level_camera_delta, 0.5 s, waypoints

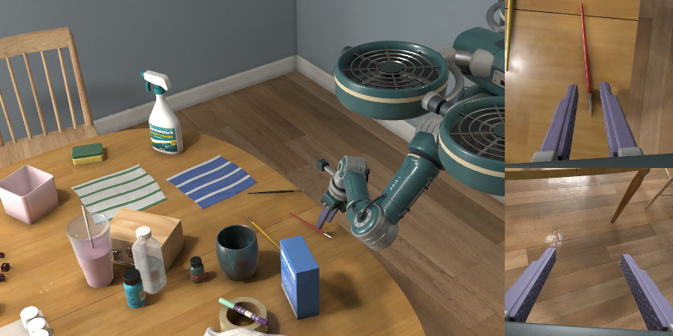R 444 1112 1703, -71 70 -4, -17 -12 98, 80. L 127 1209 1485, -27 92 29, 74 0 68, 26. Camera 1255, -3 57 82, 100 5 0

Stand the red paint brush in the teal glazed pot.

R500500500 L500530499500500500474
